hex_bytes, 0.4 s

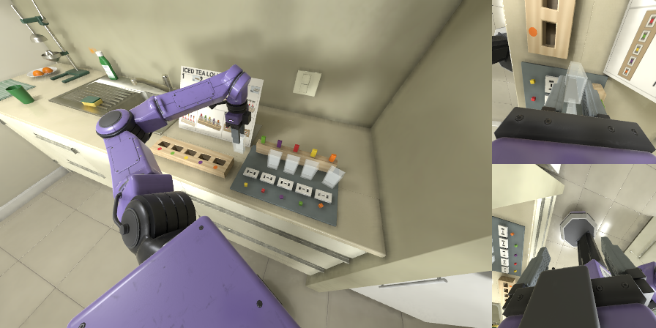R 361 247 -54, 0 100 0, 15 0 -99, 94. L -29 425 496, 1 100 0, 38 0 93, 31. Head 46 50. Camera 567, 0 77 64, 100 0 0

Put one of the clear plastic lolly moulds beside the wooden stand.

8007FF8008008007FF000A3278E8008008007FFB5F800800
